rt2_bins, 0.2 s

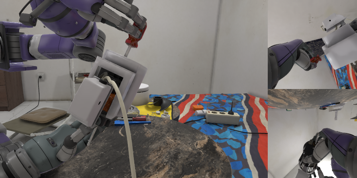R 702 108 241, 55 46 70, -41 88 -26, 75, tips 23 4 124, 21 95 126, 4 94 125, -13 93 122. L 731 163 403, 40 80 -46, -89 45 0, 19, tips 14 -30 124, 23 -64 125, 6 -64 125, -10 -43 55. Camera 960 -124 375, -60 77 -23, 79 62 2

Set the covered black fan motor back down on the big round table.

0 128 128 128 128 128 128 94 128 128 128 128 128 128 128 128 128 128 128 128 128 128 128 128 128 128 244 128 128 128 128 128 128 128 128 128 128 128 128
